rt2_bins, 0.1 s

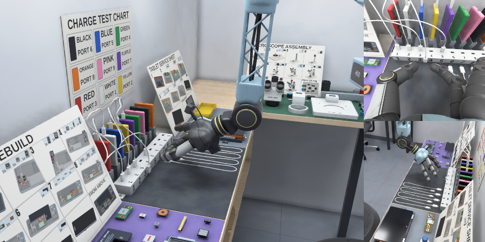R 752 84 95, 81 -17 -56, -20 -98 1, 27, tips 0 -26 176, 30 123 159, 0 24 178, -30 125 157. Base. Camera 640 1054 574, 7 -93 -36, -100 -8 1

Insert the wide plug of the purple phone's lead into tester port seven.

0 136 125 128 128 128 128 210 128 128 128 128 128 128 128 128 128 128 128 128 128 128 128
